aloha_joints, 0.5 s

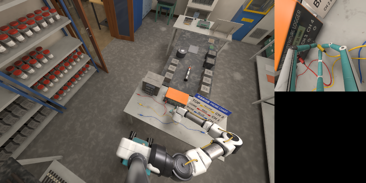R joints 75 57 -109 111 -151 57 89, 543 -271 60, 57 -9 -82, -81 12 -58, 18, tips 0 -20 199, 12 6 199, -12 7 199. Torso joints 487. Base. Camera 39 12 1195, 46 16 -87, 33 -94 -1
[1.307, 0.991, -1.903, 1.931, -2.636, 1.001, 1.559, 0.10, 0.000, -0.020, 0.199, 0.012, 0.006, 0.199, -0.012, 0.007, 0.199, 0.487, 0.000, 0.000, 0.000]

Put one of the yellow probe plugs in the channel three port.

[1.309, 0.976, -1.903, 1.905, -2.625, 0.972, 1.529, 0.01, 0.000, -0.020, 0.199, 0.003, 0.005, 0.196, -0.003, 0.005, 0.197, 0.487, 0.000, 0.000, 0.000]
